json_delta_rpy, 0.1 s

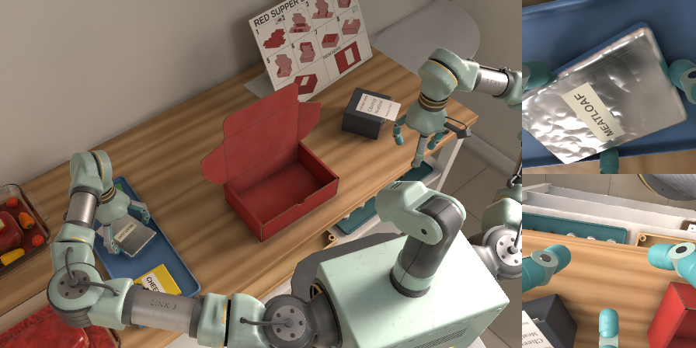R 369 -241 173, 0 0 -100, 3 100 0, 68, tips 0 -42 147, 37 21 147, -37 21 147. L 477 482 28, 0 -4 -100, 80 59 -2, 100, tips 0 58 147, 50 -29 146, -50 -28 146. Base. Camera -256 354 1058, 59 -19 -78, -32 -95 -1

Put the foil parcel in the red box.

{"left": {"position": {"x": -7.6, "y": -1.6, "z": 12.4}, "rotation": {"roll": 0.2, "pitch": 0.4, "yaw": 4.1}, "grip": 0.60}}
